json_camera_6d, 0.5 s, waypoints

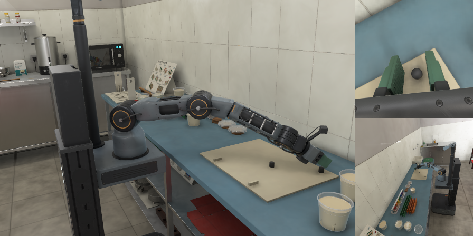R 562 163 1182, 84 49 23, 9 29 -95, 36. Base. Camera 1390, -4 -95 -30
{"arm": {"position": [0.562, 0.163, 1.182], "rotation": [0.528, -0.824, -0.203, 0.088, 0.291, -0.953], "gripper": 0.036}, "base": [0.000, 0.000, 0.000]}

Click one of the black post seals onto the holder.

{"arm": {"position": [0.562, 0.185, 1.189], "rotation": [0.534, -0.822, -0.199, 0.095, 0.292, -0.952], "gripper": 0.036}, "base": [0.000, 0.000, 0.000]}
